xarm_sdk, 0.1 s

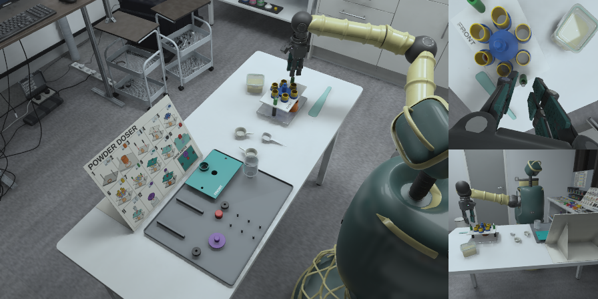R 667 -532 161, 1 0 -100, 70 -72 1, 30. Base. Camera 160 798 1185, 37 -55 -75, -84 -55 -1
arm.set_servo_cartesian([666.8, -532.2, 160.8, 179.5, -0.4, 44.1])
arm.set_gripper_position(225)
base.move(0.0, 0.0, 0.0)

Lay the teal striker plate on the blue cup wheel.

arm.set_servo_cartesian([669.4, -514.7, 171.2, 179.5, -0.4, 42.1])
arm.set_gripper_position(365)
base.move(-0.2, 0.1, 0.0)
